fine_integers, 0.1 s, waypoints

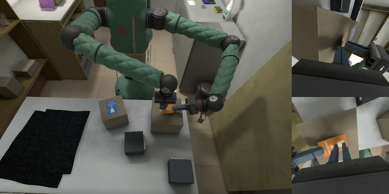R 779 272 941, -1 0 -100, -2 -100 0, 13. L 782 339 936, -9 -89 -44, -3 -44 90, 0. Base. Camera 1210 181 1657, -57 -1 -82, -4 100 1
77899,27161,94095,31414,-333,-82,1287,78237,33875,93589,20300,-875,-694,23,0,0,0

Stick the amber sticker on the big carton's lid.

77835,27481,91861,31446,-454,-18,1287,78091,33833,92712,20354,-855,-685,22,13,-8,-10
